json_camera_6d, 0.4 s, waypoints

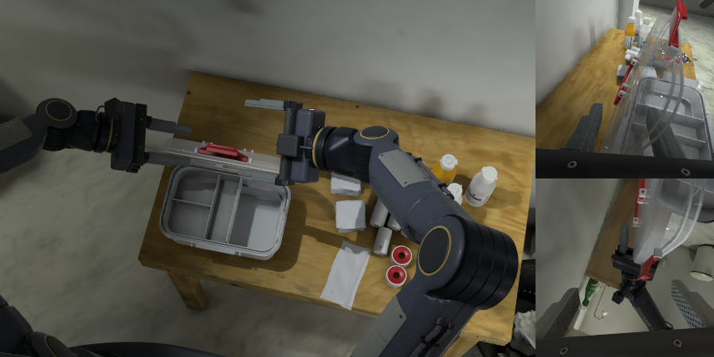R -27 -64 1384, -84 -14 53, -10 99 10, 100. L -149 -57 1513, 92 14 37, 0 93 -36, 48. Camera 1568, -3 -35 -94
{"right": {"position": [-0.027, -0.064, 1.384], "rotation": [0.535, -0.030, 0.844, -0.100, 0.990, 0.098], "gripper": 0.100}, "left": {"position": [-0.149, -0.057, 1.513], "rotation": [0.393, -0.334, -0.856, 0.000, 0.932, -0.364], "gripper": 0.048}}

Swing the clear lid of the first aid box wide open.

{"right": {"position": [0.034, -0.024, 1.368], "rotation": [0.553, -0.230, 0.801, 0.152, 0.973, 0.175], "gripper": 0.093}, "left": {"position": [-0.138, -0.085, 1.526], "rotation": [0.338, -0.587, -0.736, 0.145, 0.805, -0.575], "gripper": 0.048}}
